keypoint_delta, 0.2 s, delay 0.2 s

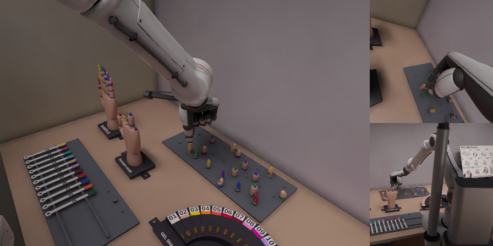R 29 460 655, 1 100 6, 20 -7 98, 3, tips 21 49 177, 22 84 178, 9 62 105, -14 57 94, -30 55 85. Base. Camera 548, 1 54 84, 100 -2 0

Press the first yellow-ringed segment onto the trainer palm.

R500508501500501496501500505t500497500i499504500m500500500r500500500l500500500
